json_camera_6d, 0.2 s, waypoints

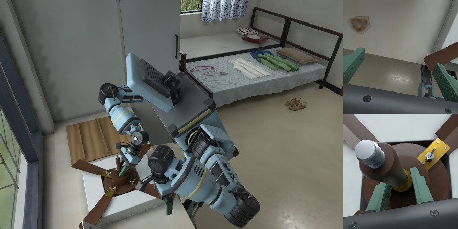R -265 289 1243, -53 83 18, -56 -49 67, 32. L -34 313 915, 0 81 58, -40 -53 75, 110. Base. Camera 1089, 0 -82 -58
{"right": {"position": [-0.265, 0.289, 1.243], "rotation": [-0.643, -0.251, -0.724, -0.558, -0.494, 0.667], "gripper": 0.032}, "left": {"position": [-0.034, 0.313, 0.915], "rotation": [-0.918, 0.230, -0.323, -0.397, -0.533, 0.747], "gripper": 0.110}, "base": [0.000, 0.000, 0.000]}

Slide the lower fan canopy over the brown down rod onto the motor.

{"right": {"position": [-0.265, 0.290, 1.244], "rotation": [-0.642, -0.251, -0.724, -0.558, -0.494, 0.667], "gripper": 0.050}, "left": {"position": [-0.034, 0.314, 0.915], "rotation": [-0.918, 0.230, -0.323, -0.397, -0.533, 0.747], "gripper": 0.110}, "base": [0.000, 0.000, 0.000]}
